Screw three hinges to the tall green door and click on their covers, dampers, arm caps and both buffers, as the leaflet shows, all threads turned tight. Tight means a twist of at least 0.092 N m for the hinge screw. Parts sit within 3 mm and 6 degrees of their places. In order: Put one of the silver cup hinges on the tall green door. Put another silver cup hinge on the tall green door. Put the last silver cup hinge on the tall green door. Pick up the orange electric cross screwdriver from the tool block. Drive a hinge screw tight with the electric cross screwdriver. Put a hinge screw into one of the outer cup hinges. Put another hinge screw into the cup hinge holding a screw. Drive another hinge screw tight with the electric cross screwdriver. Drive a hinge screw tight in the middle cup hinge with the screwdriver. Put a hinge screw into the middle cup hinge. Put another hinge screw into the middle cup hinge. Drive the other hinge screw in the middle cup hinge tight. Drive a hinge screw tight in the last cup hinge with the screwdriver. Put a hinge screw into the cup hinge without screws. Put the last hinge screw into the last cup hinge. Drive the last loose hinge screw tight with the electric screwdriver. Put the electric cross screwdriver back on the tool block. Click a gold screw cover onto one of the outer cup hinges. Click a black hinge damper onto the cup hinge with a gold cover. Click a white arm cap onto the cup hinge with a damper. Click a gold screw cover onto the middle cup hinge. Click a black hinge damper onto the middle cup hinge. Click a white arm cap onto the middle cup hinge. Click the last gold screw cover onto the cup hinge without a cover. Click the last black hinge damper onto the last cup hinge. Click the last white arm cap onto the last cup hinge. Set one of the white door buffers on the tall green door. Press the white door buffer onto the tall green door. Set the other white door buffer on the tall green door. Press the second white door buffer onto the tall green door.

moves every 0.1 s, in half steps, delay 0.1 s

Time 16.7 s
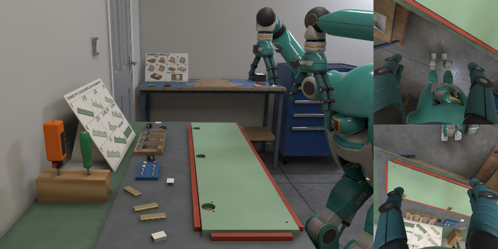C516 R574544572500600499541499409126t500425646i512574647m488574647e601498641 L591550489500600500459500591126t500575645i512426647m488426647e643505436

hold
R500494500 L500494500e495504498
R503482501e504482500 L503480501e490508495
R503466501499500503500e509466501 L503464501499500503500e487500494
R503452501e513452500 L502452499e489488500
R503442501e516444496 L502442499e491478503
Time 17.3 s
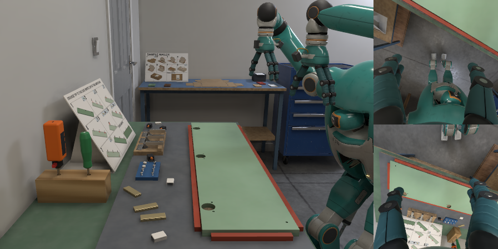C516 R574538572498600499541499409126t500425646i512574647m488574647e602494641 L592544489498600499459500591126t500575645i512426647m488426647e641505435

R503446501500500500500e518444496 L503446501e494474507
R503452501e518446498 L501452502498500501500e500468506
R503460501e518448498 L501460502e503468508
R500462500499500503500e518446498 L500462500e507468506
R500462500e520442497 L502462499e509466507
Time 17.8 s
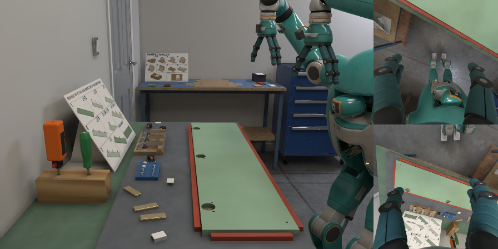C516 R575524572498600499541499409126t500425646i512574647m488574647e607479640 L592530490498600498459501591126t500575645i512426647m488426647e640497437

R500458500e524438491 L500458500501500502500e512464510
R500464500e523440487 L500466500e513470512
R497476499501500497500e520444484 L497478499501500497500e512476515
R492492496500500496500e513458483 L494494496e507490514
R490506497e500484487 L492510496501500497500e498508505
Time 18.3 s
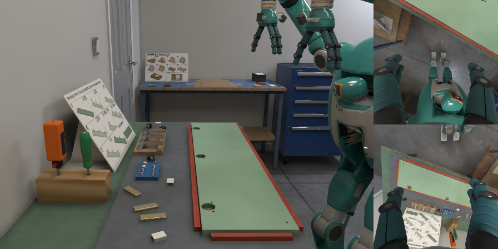C516 R574515572498600499541500409126t500425646i512574647m488574647e613463637 L592520490498600499459500591126t500575645i512426647m488426647e643488440

R495508498501500497500e492504496 L495512498501500497500
hold
R503492501499500503500
hold
B501500499
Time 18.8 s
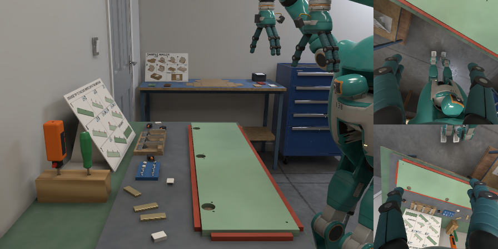C516 R573516572500600499541499409126t500425646i512574647m488574647e613461635 L591522489500600500459500591126t500575645i512426647m488426647e643490441

B508501495
B518502489
B528504483
B538505477
B546505471
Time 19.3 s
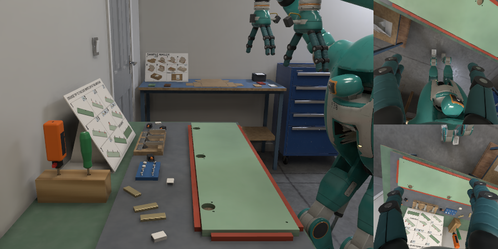C516 R567516571499600499537499407126t500425646i512574647m488574647e610461634 L582522488499600500463500593126t500575645i512426647m488426647e634490439

B553506467
B559507464
B563507461
B565506459
B566506458
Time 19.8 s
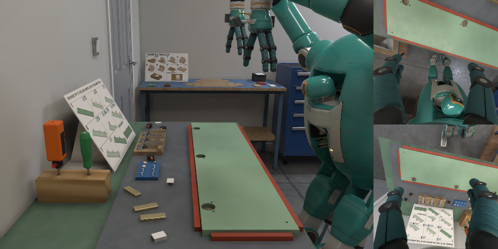C516 R543516571499600499524499403126t500425646i512574647m488574647e595461628 L546522487499600500475500597126t500575645i512426647m488426647e593490431

B565507459
B563507461
B558506464
B552506467
B545505472
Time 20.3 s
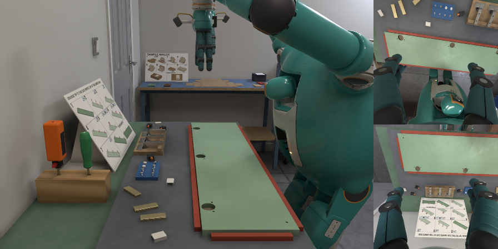C516 R516516576500600499510499400126t500425646i512574647m488574647e576461624 L507522492500600500490500600126t500575645i512426647m488426647e545490430

B537504477
B528503482
B518502489
B507501495
hold
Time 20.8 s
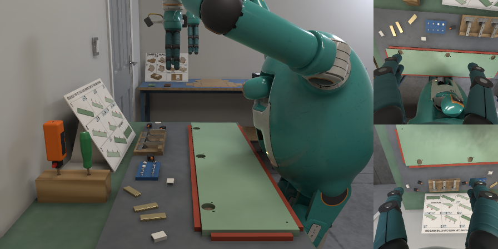C516 R504517579500600499503499400126t500425646i512574647m488574647e566461623 L489522496500600500497500600126t500575645i512426647m488426647e519490432

hold
hold
hold
hold
hold
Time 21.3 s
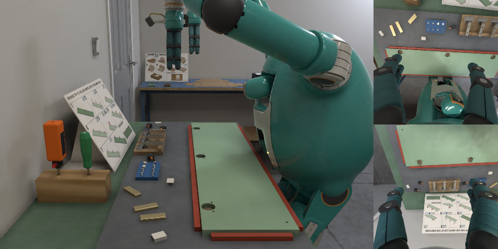C516 R505516580499600499503499400126t500425646i512574647m488574647e566461623 L490522497499600500497500600126t500575645i512426647m488426647e519490432

hold
hold
hold
L500520500t500497500i500503500m500503500e504498494
L500542500t500488500i500512500m500512500e506500487
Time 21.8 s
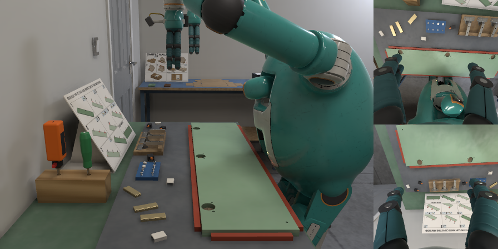C516 R505516580499600499503499400126t500425646i512574647m488574647e566461623 L490523497499600500497500600126t500575645i512426647m488426647e519490432

L500562500t500488500i500512500m500512500e501514485
L500580500t500490500i500511500m500511500
L500584500t500493500i500511500m500511500
L500586500t500494500i500511500m500511500
L500586500t500494500i500511500m500511500
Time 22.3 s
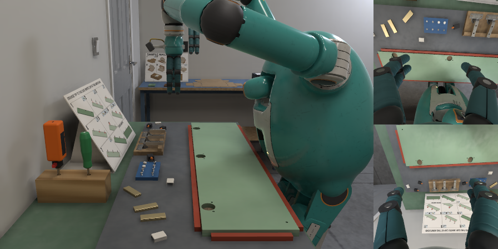C516 R505516580499600499502499400126t500425646i512574647m488574647e566461623 L490542497499600500497500600100t500560646i512443647m488443647e518495428

L500586500t500494500i500511500m500511500
L500586500t500493500i500511500m500511500
L502586499t500492500i500511500m500511500
L503586501t500491500i500512500m500512500
L501582502t500491500i500512500m500512500
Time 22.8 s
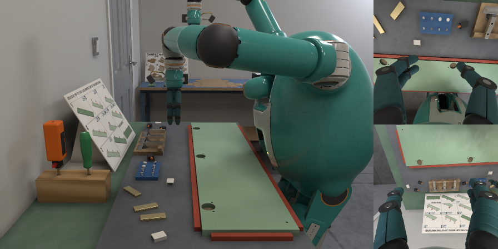C516 R505516580499600499503499400126t500425646i512574647m488574647e566461623 L490566496500600500497500600073t500550646i512459647m488459647e517508426

L500566500t500491500i500512500m500512500
L499546498t500492500i500512500m500512500e500516500
L500524500t500489500i500506500m500506500e500504500
Lt500488500i500506500m500506500
Lt500488500m500504500
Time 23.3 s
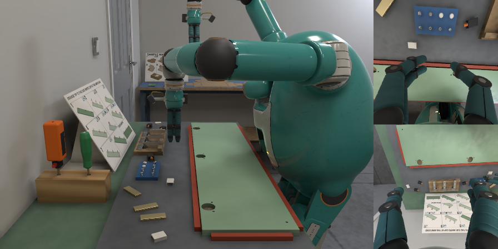C516 R505516579499600499503499400126t500425646i512574647m488574647e566461623 L490579497499600500497500600045t500536646i512474647m488474647e516515426

Lt500497499m500502499
Lt500491497i500509498m500509498
Lt500495500i500501500m500501500
Lt500491498i500506498m500506499
R497502503501502502500 Lt500482494i500512496m500512496
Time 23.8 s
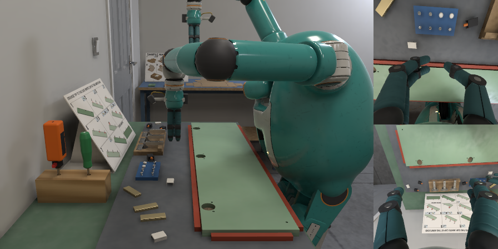C516 R505516580499600499503499400126t500425646i512574647m488574647e566461623 L490579497499600500497500600026t500524645i512481646m488481646e516515426

R491504510500504506500 Lt500500501i500497500m500497500
R485504518499506509500
R479506525500510513500
R473510531500512517500e514506516 Lt500504501i500496501
R468512535499514520500e518508519
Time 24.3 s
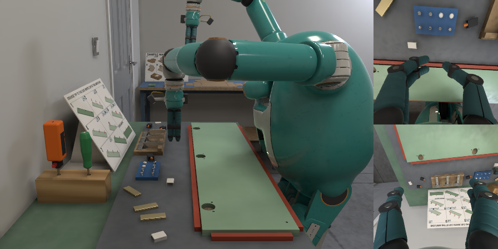C516 R501518584491600500496500400126t500425646i512574647m488574647e567462626 L490579497499600500497500600026t500522646i512479646m488479646e516515426

R464512541500516523500e518512525
R460514549499516526500e520518531 L500500500
R457516552496516529500e523520534
R455520551495516532500e522526537
R452516550493514534500e523530539
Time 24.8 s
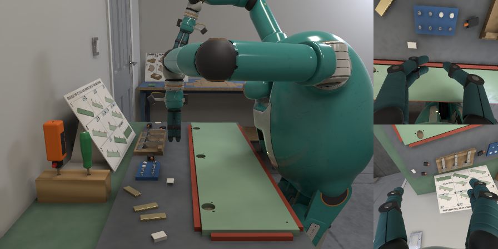C516 R490522597468595501482494402126t500425646i512574647m488574647e572466633 L490579497499600500497500600028t500523645i512478646m488478646e516515426

R453522545493512534500e519536540
R454524536490508536500e518542542
R456526525486504537500e518546542
R459528511483500536500e513550542
R465528492479494535500e508556540
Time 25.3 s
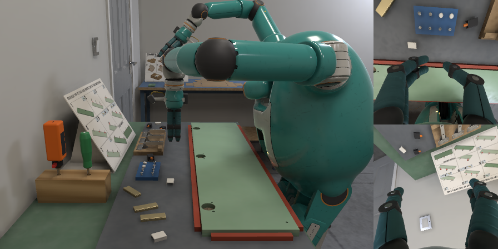C516 R476528607438579496479478405126t500425646i512574647m488574647e578476644 L490579497499600500497500600028t500523645i512478646m488478646e516515426

R469528475477488536500e506562538
R474530463478484532500
R478530457479482529500
R482528456482482528500
R482520451482482526500e481568524
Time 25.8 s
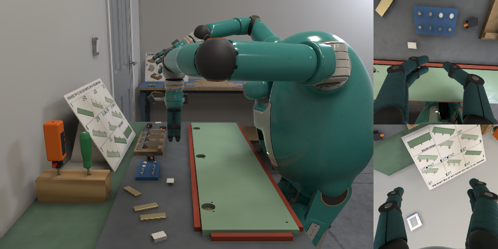C516 R468535598420554473501456410126t500425646i512574647m488574647e578492653 L490579497499600500497500600028t500523645i512478646m488478646e516515426

R478506451475482526500e478562516
R472486448470480528500e471556508
R472470446465480526500e469554507
R475452443461476523500e466548500
R482452440462472518500e463546499
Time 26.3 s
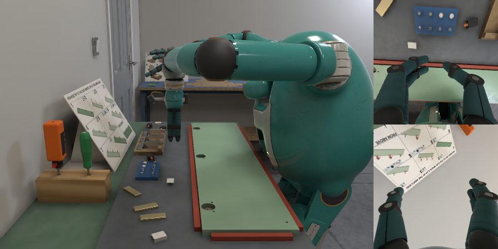C516 R462531583418522447530437428126t500425646i512574647m488574647e571509657 L490579497499600500497500600028t500523645i512478646m488478646e516515426

R493460434464466513500e457544492
R504470428470460507500e453538488
R515488424478456499500e450536484
R525506423488454491500e448530481
R531526422497452486500e444526476
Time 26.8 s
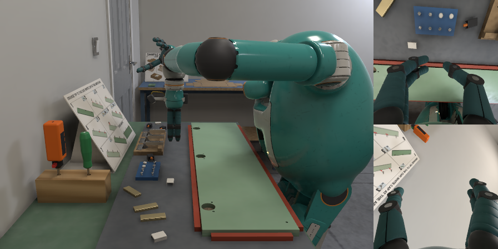C516 R463523563442499418553424463126t500425646i512574647m488574647e559520655 L490580497499600500497500600028t500523645i512478646m488478646e516515426

R534536426506452483500e445518471
R537556431517454477500e443514468
R535568438526460473500e445510467
R533578450534464470500e446504464
R529582462540470470500e448498462
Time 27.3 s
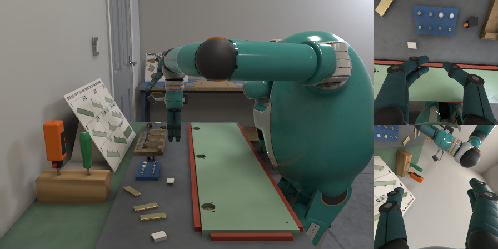C516 R473538543482519404549417474126t500425646i512574647m488574647e544525647 L490580497500600500497500600028t500523645i512478646m488478646e516515426

R521584475545476473500e449494461
R515588488550484475500e451492460
R508582499556490477500e456488461
R500572511556496479500e460484459
R492568520558502483500e461484459
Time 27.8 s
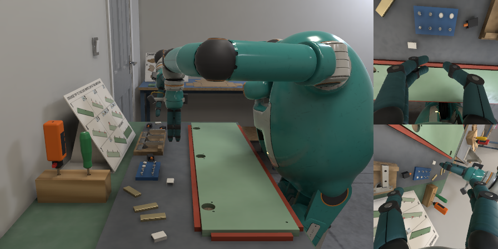C516 R478562540508561421535424445126t500425646i512574647m488574647e530524637 L490579497499600500497500600028t500523645i512478646m488478646e516515426

R486560526555508488500e467484461
R482550532554510491500e469482462
R477538536552512496500e474482463
R475530537549516499500e477482466
R474518535544516503500e480482469
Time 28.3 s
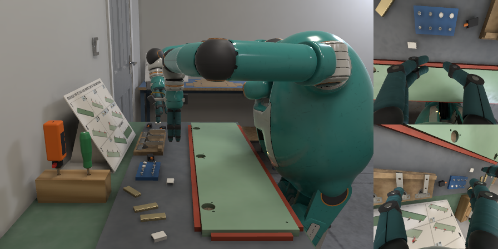C516 R473577549510591460521458412126t500425646i512574647m488574647e521520626 L490579497499600500497500600028t500523645i512478646m488478646e516515426

R474514533540516504500e481486473
R475506531534516507500e484484474
R476502528530514506500e488486479
R481498524524512506500e491488480
R485500518519510506500e493492486
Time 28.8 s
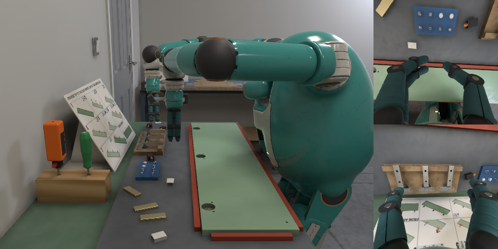C516 R467579559503599490508490401126t500425646i512574647m488574647e516516619 L490579497499600500497500600028t500523645i512478646m488478646e516515426

R488496513515508505500
R493500509510504503500
R495496504
hold
hold
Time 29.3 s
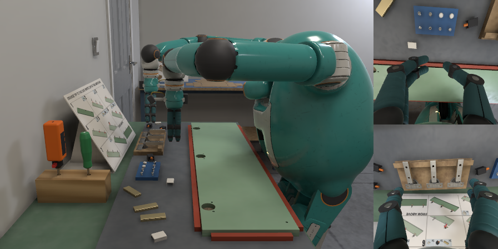C516 R464579562500600500503500400126t500425646i512574647m488574647e515514617 L490579497499600500497500600028t500523645i512478646m488478646e516515426

R500494500t500503500i500497500m500497500
R500492500500502500500t500512500i500488500m500488500
R501508502
R503528501t500510499i500489499m500489499
R502540499t500507499i500490499m500490499
R500542500t500506500i500489500m500489500
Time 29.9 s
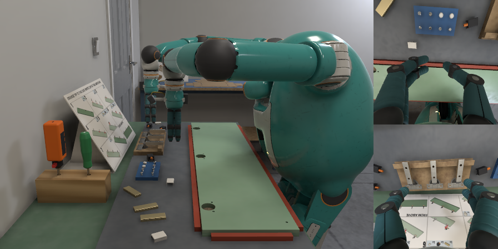C516 R465581562500600500502500400107t500437646i512561647m488561647e515515617 L490579497499600500497500600028t500523645i512478646m488478646e516515426

R500540500t500506500i500488500m500488500
R500534500t500506500i500487500m500487500
R499524498t500507500i500488500m500488500
R500518500t500508500i500488500m500488500
R500510500t500509500i500488500m500488500
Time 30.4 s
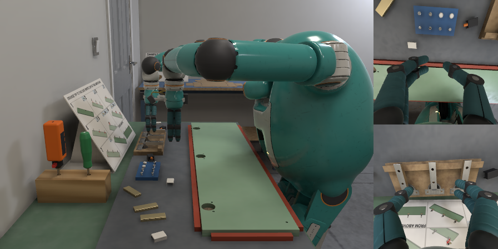C516 R464590562500600500502500400080t500446645i512544646m488544646e514520616 L490579497499600500497500600028t500523645i512478646m488478646e516515426

Rt500509500i500488500m500488500
R500500500t500509500i500488500m500488500
Rt500509500i500488500m500488500
Rt500512500i500495500m500495500
Rt500512500i500495500m500495500
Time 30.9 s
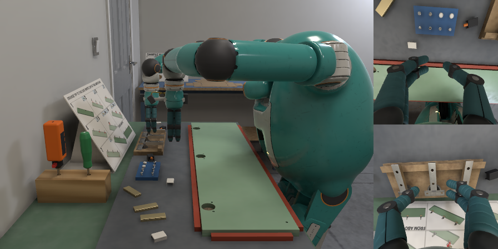C516 R464592562500600500502500400051t500459646i512527647m488527647e514521616 L490579497499600500497500600028t500523645i512478646m488478646e516515426

Rt500512500
Rt500503500i500498500m500498500
Rt500510497i500490497m500490497
Rt500505500i500499500m500499500
Rt500511497i500493498m500493498
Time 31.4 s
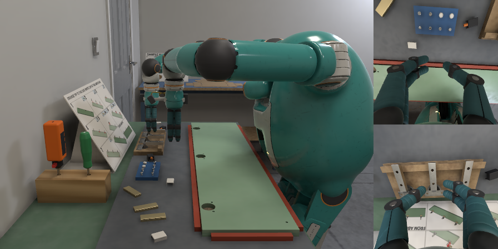C516 R464592562500600500502500400031t500472645i512521646m488521646e514521616 L490579497499600500497500600028t500523645i512478646m488478646e516515426

Rt500499501i500504501m500504501
R499504503t500499501
R496516508
R497528510
R498532505
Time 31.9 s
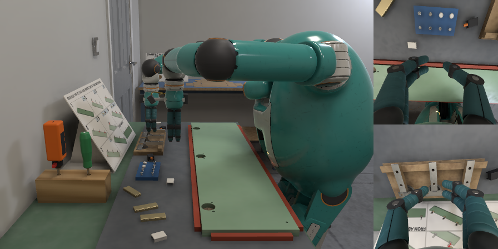C516 R464593562500600500502500400027t500477645i512521646m488521646e514522616 L490579497499600500497500600028t500523645i512478646m488478646e516515426

R499530503
R500526500
R500520500
hold
R500502500
